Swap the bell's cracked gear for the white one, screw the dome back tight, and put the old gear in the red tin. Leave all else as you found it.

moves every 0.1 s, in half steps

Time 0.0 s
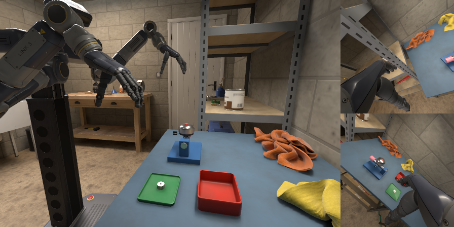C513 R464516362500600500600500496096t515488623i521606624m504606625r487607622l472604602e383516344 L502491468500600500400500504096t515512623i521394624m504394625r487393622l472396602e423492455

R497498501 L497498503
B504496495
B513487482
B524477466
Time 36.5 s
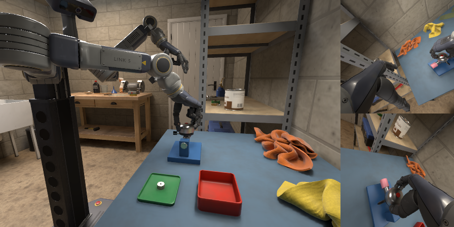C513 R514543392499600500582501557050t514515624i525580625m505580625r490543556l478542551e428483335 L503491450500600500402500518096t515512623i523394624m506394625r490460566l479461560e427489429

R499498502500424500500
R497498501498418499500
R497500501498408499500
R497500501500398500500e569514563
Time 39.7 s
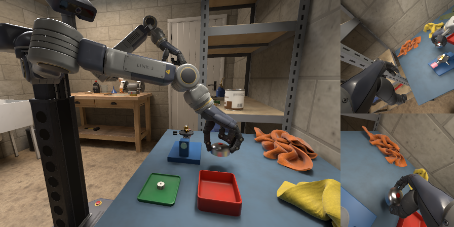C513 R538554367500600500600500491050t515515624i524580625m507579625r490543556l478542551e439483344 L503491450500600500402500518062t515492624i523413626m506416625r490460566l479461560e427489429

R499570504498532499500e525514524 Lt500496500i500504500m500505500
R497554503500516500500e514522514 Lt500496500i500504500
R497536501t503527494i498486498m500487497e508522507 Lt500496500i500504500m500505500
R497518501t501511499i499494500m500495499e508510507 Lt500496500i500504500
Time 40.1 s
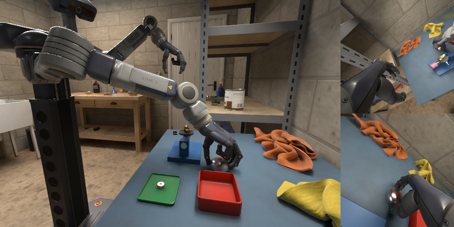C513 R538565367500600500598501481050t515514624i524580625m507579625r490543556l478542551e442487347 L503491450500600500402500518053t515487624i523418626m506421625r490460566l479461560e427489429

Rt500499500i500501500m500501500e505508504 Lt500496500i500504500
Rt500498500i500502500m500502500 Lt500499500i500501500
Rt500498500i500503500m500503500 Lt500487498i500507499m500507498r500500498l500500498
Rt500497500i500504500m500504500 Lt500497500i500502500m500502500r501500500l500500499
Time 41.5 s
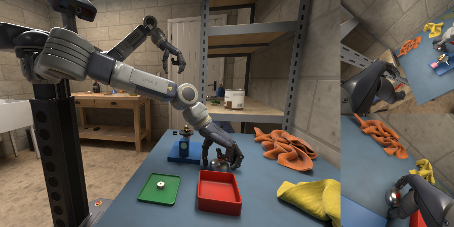C513 R538566367500600500598501481066t515506624i524587625m506587625r490541566l478539559e442487347 L503491450500600500402500518045t515483624i523423625m506423625r490460566l478461560e427489429

R499480502 L500508489500498500500t500495500i500510500m500510500
R497456501t500503500i500498500m500498500 L503518474500496500500t500495500i500510500m500510500
R496430494t500511500i500489500m500489500e491464495 L509530452501492498500t500496500i500505500m500505500
R495414483t500512500i500488500m500488500e486456493 L511540434499488496500t500496500i500503500m500503500
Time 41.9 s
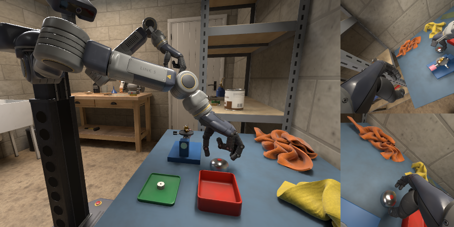C513 R538555366500600500598500481054t515512624i524581626m506581625r490540566l479539560e441482346 L505497441500600501401500513031t515478624i523432625m506432625r490460566l478461560e424493428

R494414453t500511500i500488500m500488500 L511548421499488496500
R491422424500498500500t500510500i500489500m500489500 L513552416499486497500t500496500
R490432409t500508500i500495500m500495500 L515554412499486497500i500501500m500501500
R490442411500498500500t500503500i500496500m500496500e475496480 L517556412499486496500t501488497i500506498m500506498r500500498l500500498e488532504
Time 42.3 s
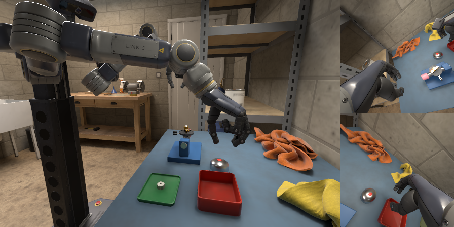C513 R536538349500600500598500482031t515524624i524570626m506570625r490540566l479539560e434477340 L508508422502600501400502503025t515474624i523434625m506434625r490460566l478461560e419503428

R491456431500498500500t500503500e483496488 L516556414499486496500t500499500i500501500m500501500r499500500l501500500e492524504
R494468453t500504499i500496499m500496499l500500499 L514554414497486497500i500498501m500499501r500500501
R496482477t500501500i500499500m500499500l500500499 L516554414497484497500r500500501l500500501
Rl499500500 L517552417499484496500i500498500
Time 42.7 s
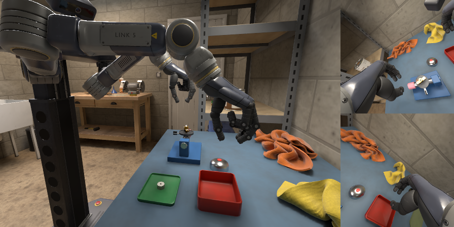C513 R535533340500600500598500483026t515526624i524567625m506567625r490540566l479539559e431477338 L512521402505600501400505491024t515473624i523434626m506434626r490460566l479461560e420508429

R497498501t500499500l500500501 L512552430499488497500
L508552450499492497500
Rl501500500 L502546471
L500536489498498499500
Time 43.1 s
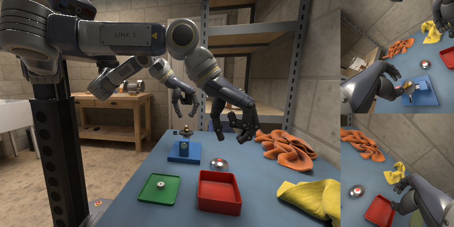C513 R535533340500600500598500482027t515526624i524568626m506567625r490540566l479539560e431477338 L514532392506600502401506486024t515473624i523434625m506434626r490460566l478461560e423510430

L499522502
L499508504
hold
hold
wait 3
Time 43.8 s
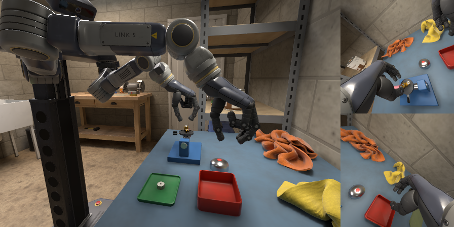C513 R535533340500600500598500482027t515526624i524568626m506567625r490540566l479539560e431477338 L514534392506600501401506486024t515473624i523434625m506434626r490460566l478461560e423511431

L499496504
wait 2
L497498503
hold
L497504501
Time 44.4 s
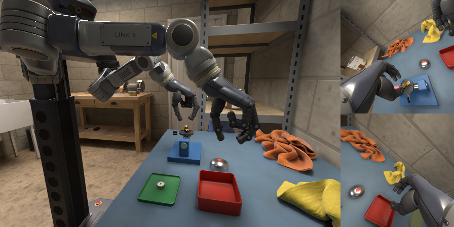C513 R535533340500600500598500482027t515526624i524568626m506567625r490540566l479539560e431477338 L514534392506600501401506486024t515473624i523434625m506434626r490460566l478461560e423511431

L498516499e497502501
L498526499
L498530499
L499526502t500495500i500504500m500506499
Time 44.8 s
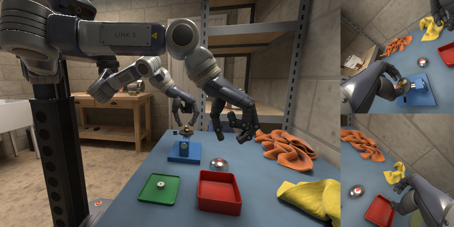C513 R535533340500600500598500482027t515526624i524568626m506567625r490540566l479539560e431477338 L514540391506600501401506486024t515473624i523434625m506434626r490460566l478461560e423513431

L499516504499500497500
L499506504t500495500i500504500m500505500
L497502503500500500500t500496500i500505500m500504500
Lt500496500m500499500
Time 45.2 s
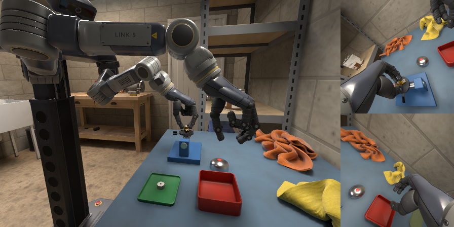C513 R535533340500600500598500482027t515526624i524568626m506567625r490540566l479539560e431477338 L514541391506600501401506486012t516467624i524439625m506440626r490460566l478461560e422515431

Lt499496500i500505500
Lt499496500i500505500
Lt500498500i500505500
Li500501500
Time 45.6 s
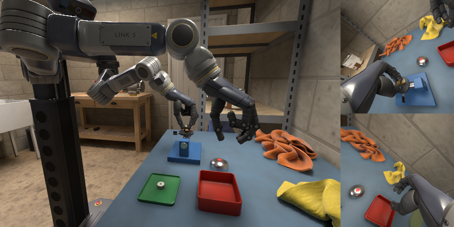C513 R535533340500600500598500482027t515526624i524568626m506567625r490540566l479539560e431477338 L514541391506600501401506486008t515464625i524444626m506438625r490460566l478461560e422515431

Lt501494498i499502499m500503499r500500499l501500499
Lt501493498r500500497l501500497
L499490504t501492498i499504499m500504499
L499472504m500504499r500500497l501500497
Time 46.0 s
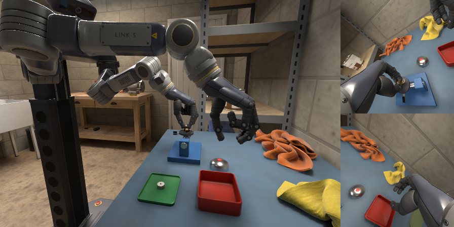C513 R535533340500600500598500482027t515526624i524568626m506567625r490540566l479539560e431477338 L514540391506600501401506486006t515462624i523444626m506439625r490460563l479461557e422514431

R495496509 L499456504i499505498r500500497l501500497
R489496526 L498446506500502500500r500500497
R481496546 L498448516500510500500r500500497l500500498
R473496569 L500466542500530500500e482500496
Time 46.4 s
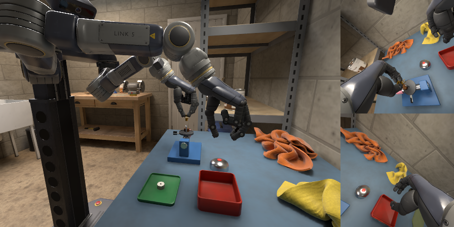C513 R533533346500600500598500482027t515526624i524568626m506568625r490540566l479539560e430475338 L514530394506600501400506492006t515463624i523444625m506440625r490460560l479461554e423510430

R468496584e492488497 L500486570500548500500t501492497i500503499r500499498l500499498e478526503
R464496593e495506496 L503496592500562500500m500504498r500499498e492534510
R462496599e503510499 L505498604500570500500t501490497i499504499m500505498
R462496599e506516500 L505500610500576500500t501491497i499504499m500505498r500499498l500499499
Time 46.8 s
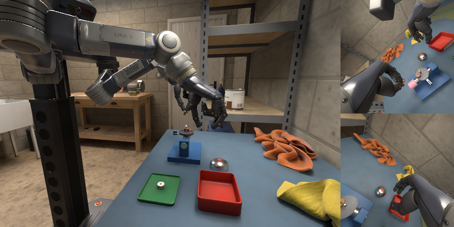C513 R525532367500600500598500482027t515526624i524568626m506568625r490540566l479539560e428473337 L515529414505600497408506539001t515459623i523446625m506440625r490459558l479460552e420515431

R462494599e516504510 L506498608501576498500l500499499
R461496601e519488518 L506496596501568498500i499504499m500507497
R462498599e522484521 L504498578500558500500r499499499l500499499
R464504587e524490521 L500498558500542500500m500508497
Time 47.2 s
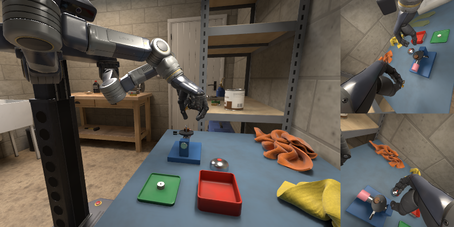C513 R518532388500600500598500482027t515526624i524568626m506568625r490540566l479539560e431472340 L516529433504600495436507577000t516457623i523449624m506440626r490458556l478458551e434513435

R472512566e524496521 L499498538500526500500
R484522539 L498498516500512500500t500494498m499506497r500499499
R492526516
hold
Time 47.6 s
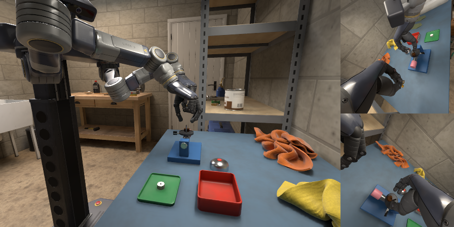C513 R515537395500600500598500482027t515526624i524568626m506568625r490540566l479539560e435472342 L516529436504600494443507582000t516457623i523448624m506440626r490457556l478458551e439512437

R497504501 Lt500497500i500500499m500505498
hold
Lt500497499i500501500
Lt500497499i500501500m500505498r500500501l500500501
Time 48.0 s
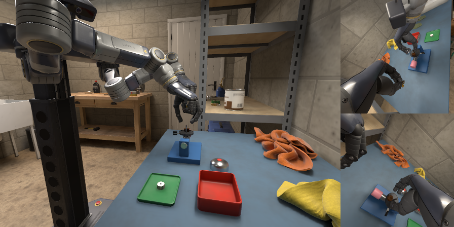C513 R515537395500600500598500482027t515526624i524568626m506568625r490540566l479539560e435473342 L516529436504600494443507582000t515458623i523447625m506440626r490457556l478458551e439512437

hold
R499498502 L499500502t501497499r500500502l501501501
R500498500 Ll501501501
L497500503
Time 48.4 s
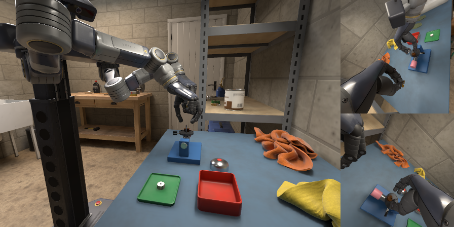C513 R515537395500600500598500482027t515526624i524568626m506568625r490540566l479539560e435473342 L516529435504600495443507582000t515458623i523448624m506440626r490458558l479459552e439512437

L497500503
hold
hold
R498508506
R495520507
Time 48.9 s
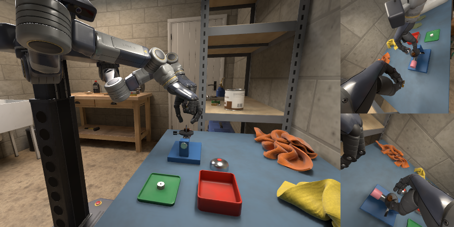C513 R515538395500600500598500482027t515526624i524568626m506568625r490540566l479539560e435473342 L516529436504600495443507582000t515458623i523448624m506440626r490458558l479459552e439512437

R495528507
R498530506t500501500i500498500m500499500
R499522504t500504500i500495500m500495500
R497512501i500495500e502504501
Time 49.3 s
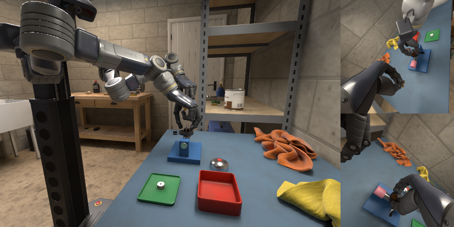C513 R515544396500600500598500482024t515527624i524566626m506566625r490540566l479539560e436477342 L516529436504600495443507582000t515458623i523448624m506440626r490458558l479459552e439512437

R497504501t500504500i500494500m500495500e503500503
Rt500503500i500494500m500495500e500498500
Rt500503500i500494500m500495500
Rt499503501i500494500m500501500
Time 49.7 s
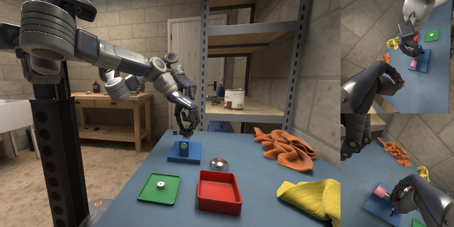C513 R515544395500600500598500482014t516531624i524559626m506561626r490540566l479539560e436476342 L516529436504600495443507582000t515458623i523448624m506440626r490458558l479459552e439512437

Rt499504500i500499499m500501499
Rt500501500i499497499m500497499
Rt501505498i499495498m500493498r500501498l500500498
Rt502506498i499494498m499492498r500500497
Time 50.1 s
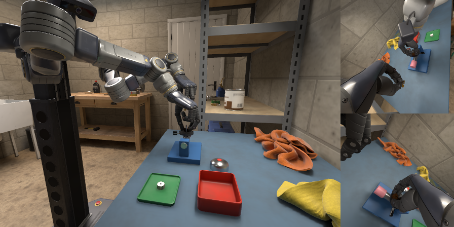C513 R515544396500600500598500482012t515532624i524558626m507561626r490540565l479539559e436476342 L516529436504600495443507582000t515458623i523448624m506440626r490458558l479459552e439512437

Rt501508498i499493498r500500497l501500497
R497484503t501509497r500500497
R497464503t501510497r500500497l501501497
R497448497500496500500r500500497
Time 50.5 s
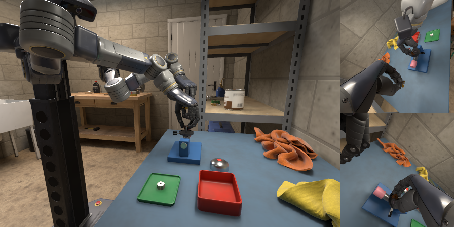C513 R515541396500600500598500482010t516533624i524557626m506559625r490540562l479539556e436475342 L516529435504600495443507582000t515458623i523448624m506440626r490458558l479459552e439512437

R500444489500494500500t501509497r500500497l500500498 Lt501496499m500504499
R509464457500484500500t500506498i499496498m500496498r500501497l500500498e471492479
R517492417500470500500l500500498e455518460
R522508391500462500500t501508498l500501498e451542454
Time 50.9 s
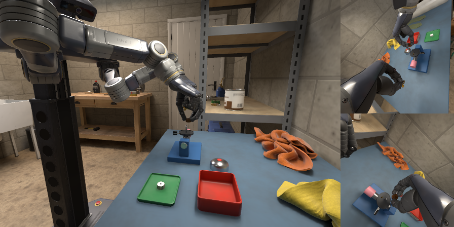C513 R517534386499600500600501496011t515532624i524556625m506559625r490541558l479540553e429474337 L516529436504600494443507582000t515457623i523447625m506440627r490458558l479459552e439512437

R523514383500458500500t501510497r499501498e459558462
R523516383499456497500t501511497i499496499m500495498l500501499e472568473
R522516385499456497500r500501499l500501499e486568486
R520514390498458499500r500502499e511558500
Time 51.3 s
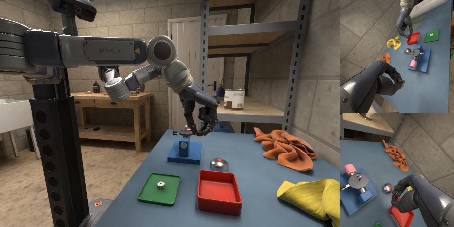C513 R522537360500600501596500527010t515533624i524557625m506559625r490542556l478541552e422487331 L516529435504600495443507582000t515457623i523447625m506440627r490458558l479459552e439512437

R521514395498458499500i498495498e528550517
R519526407498462499500e543540528
R513550424498470499500e547536534 Lt502496499i500502500
R508558450498480499500e540526531
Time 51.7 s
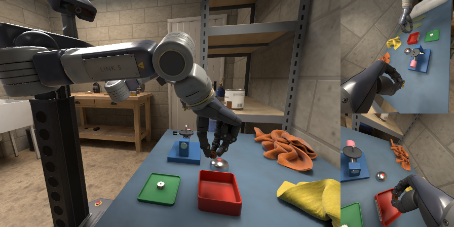C513 R526544339500600501586500552010t515533624i523557625m506559625r490543556l478542551e430496336 L516529435504600495443507582000t516457623i523447625m506440627r490458558l479459552e439512437

R502550477e527522520
R499532496
R497514501t501507498i500496499m500497499 Ll500500501
Lr500501501
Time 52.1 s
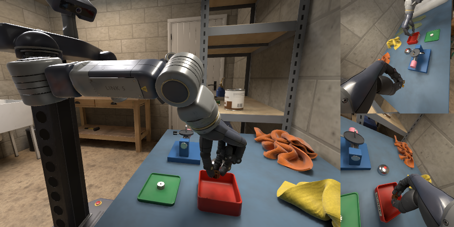C513 R527552336500600501583500555010t515533624i524557625m506559625r490543556l478542551e432500338 L516529436504600495443507582000t516457624i523448625m506440627r490458558l479459553e439512437

R497496501498500499500
hold
R497506501498504499500
R499524497500508500500
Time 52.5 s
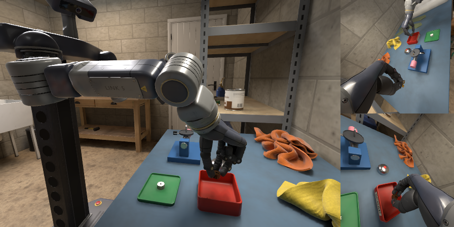C513 R527553335500600500584500554011t515532624i524557625m506560625r490543556l478542551e432500338 L516529436504600495443507582000t516457624i523448625m506440627r490458559l478459553e439512437

R499538497500508500500
R500544500
R499540502
R499530504
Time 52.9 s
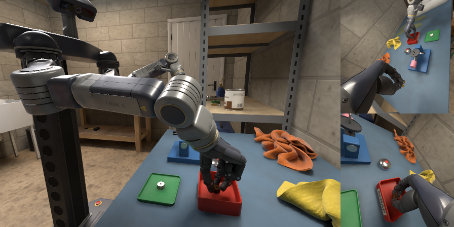C513 R527562335500600500586500551011t515532624i524557625m506560625r490543556l478542551e432505339 L516529435504600495443507582000t516457624i523448625m506440627r490458559l478459553e439512437

R497516503t500503499i499498499m500498499
R497506503t499500500i500499500m500499500
Rt500499500i500502500m500502500
Rt500498500i500503500m500503500
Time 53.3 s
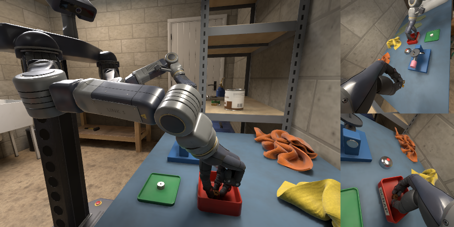C513 R527565335500600500586500551013t515531624i524557626m506560626r490543556l478542551e432507340 L516529436504600495443507582000t516457624i523448625m506440627r490458559l478459553e439512437

Rt501497500i500504500m500504500
R499498504500502500500
Rt501500500i500505500m500502500r500498504l500499501
Rt500501500r500499503l501498505
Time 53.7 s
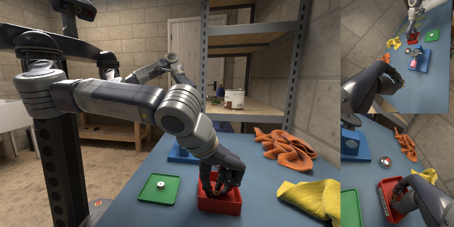C513 R527565335500600500586500550019t516528624i524562626m506564626r490543557l478541551e432507340 L516529436504600495443507582000t516457624i523448625m506440627r490458559l478459553e439512437

Rr500498507l500499504
Rl500499503
Rr500500504l500500502
Rr500500502
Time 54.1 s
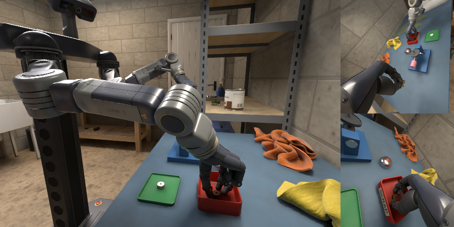C513 R527565335500600500586500550020t516529624i524565625m506564626r490541564l478540556e432507339 L516529435504600495443507582000t516457624i523448625m506440627r490458559l478459553e439512437

Rr500500502l500500502
hold
R497496503l500500502
Rr500499501
R495496502l501500501
hold
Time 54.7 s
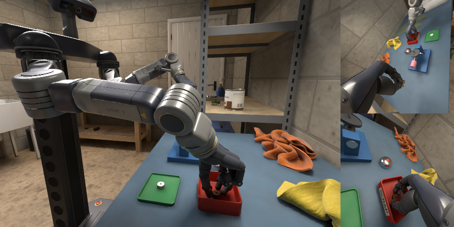C513 R527565335500600500586500550020t516529624i524565625m506564626r490540566l478540559e432507339 L516529436504600495443507582000t516457624i523448625m506440627r490458559l478459553e439512437

hold
Rl500499501
L497502501501500498500
L495518502495500490500
L490536503490502481500
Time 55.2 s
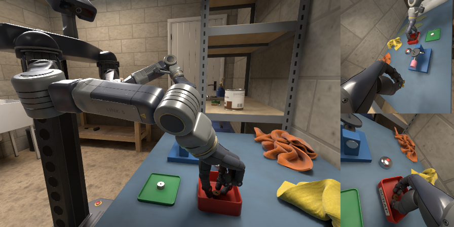C513 R527565335500600500586500550020t516529624i524565625m506564626r490540566l478539560e432507339 L516532435509599492443512581000t516457624i523448625m506440627r490458559l478459553e437514437

L488550504488502474500t499497499m500505497r500500501
L488556504485500471500
L486560503483500470500
L486560503485500471500
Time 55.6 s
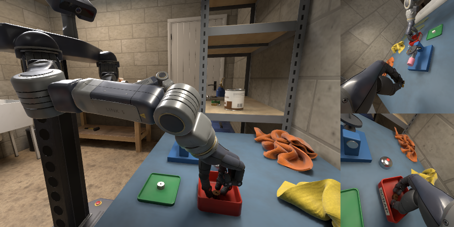C513 R527565335500600500586500550020t516529624i524565625m506564626r490540566l478539560e432507339 L514544435530594481448532579000t515458624i523448625m506440626r490458560l478459553e425528438

L488558504487500472500e439556523
L490556503486500474500e444548525
L492550504490500481500e458538523
L494544504495498490500e474528518
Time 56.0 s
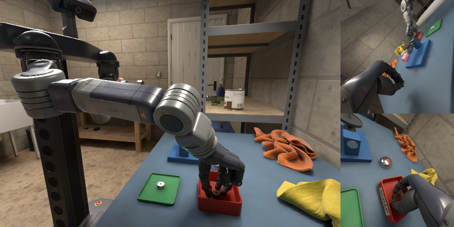C513 R527565335500600500586500550020t516529624i524565625m506564626r490540566l478539560e432507339 L513556435545586474455547576000t515458624i523448625m506440626r490458560l478459553e413539444

L497538501e487518512
L498532499e494512511
L497516501e500504506
L497504503e502500501
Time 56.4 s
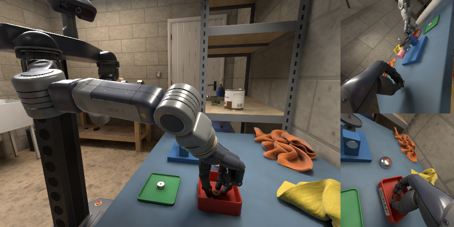C513 R527565335500600500586500550020t516529624i524565625m506564626r490540566l478539560e432507339 L513561435545585474455547576000t515458624i523448625m506440626r490458560l478459553e410542446

hold
hold
hold
hold
L500500500503502503500
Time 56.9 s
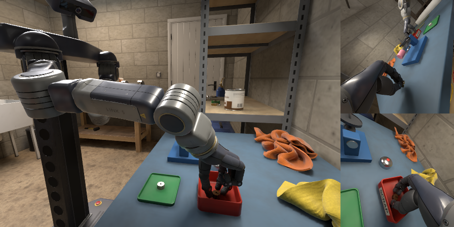C513 R527565335500600500586500550020t516529624i524565625m506564626r490540566l478539560e432507339 L513562435545586474455547576000t515458624i523448625m506440626r490458560l478459553e410542446

L501502498505502504500
L500502500503500503500
Lt501497499m500504499
Lt500499500i500501500m500501500
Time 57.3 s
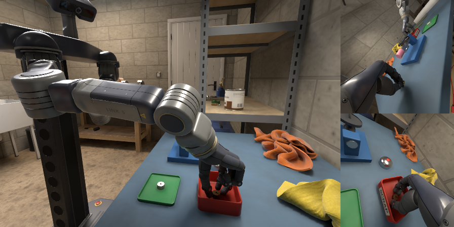C513 R527565335500600500586500550020t516529624i524565625m506564626r490540566l478539560e432507339 L513562435543587476454544577000t515458624i523448625m507440626r490458560l478459553e411541445

Lt500501500i500499500m500499500
Lt500502500i500498500m500498500
Lt500504500i500496500m500496500
Lt500512500i500487500m500490499r500500502l500500502
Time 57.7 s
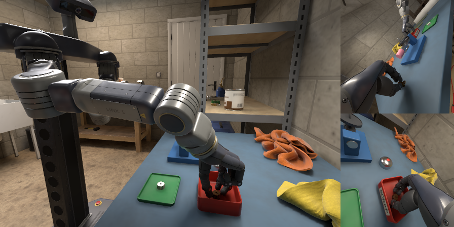C513 R527565335500600500586500550020t516529624i524565625m506564626r490540566l478539560e432507339 L513562435543587476454544577006t515461624i523445625m507437626r490458560l478459553e411541445

Lt500512500m500494499r500501504
Lm500498499r500501505l501502503
Lr500501503l501502503
Lm500502500r500500502l501501503
Ll500500502
